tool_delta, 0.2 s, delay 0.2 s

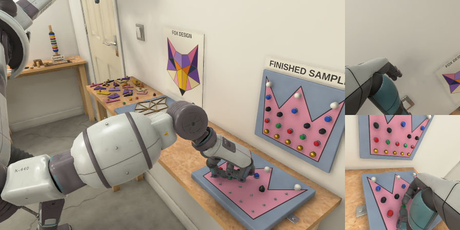R 149 483 537, 4 98 18, 98 0 -22, 3, tips 24 42 133, 27 74 136, 9 55 79. L -284 0 1247, 30 93 19, -83 36 -42, 119, tips 22 14 152, 30 -130 154, 6 -130 154. Base. Camera 1346, -1 46 89, 100 3 0

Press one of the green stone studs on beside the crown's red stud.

R501500495500500500505t500496500i500504500m500499503 B500500500
